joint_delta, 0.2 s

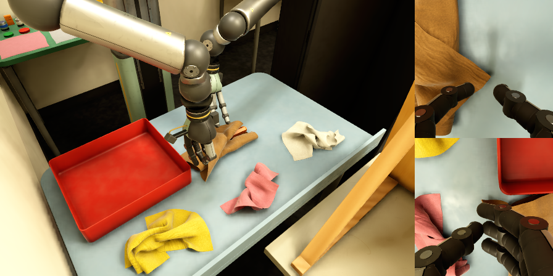R joints 71 26 -102 82 -64 -18 -37, 540 -144 113, 9 0 -100, -100 0 -9, 0, tips 0 -9 144, 23 2 146, 0 5 147, -23 3 146. L joints 44 24 -85 103 -66 -43 151, 355 -4 91, 7 -21 -98, -100 2 -8, 20, tips 0 20 145, 23 -101 131, 0 -18 147, -23 -98 133. Torso joints 917. Base. Camera 974 -440 714, -58 41 -70, 60 80 -2

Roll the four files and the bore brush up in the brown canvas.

Rt500501499i500500500m500496498r500500500 L501502502504496501504502t500502500i500498498m500498500r500497498 B500500500
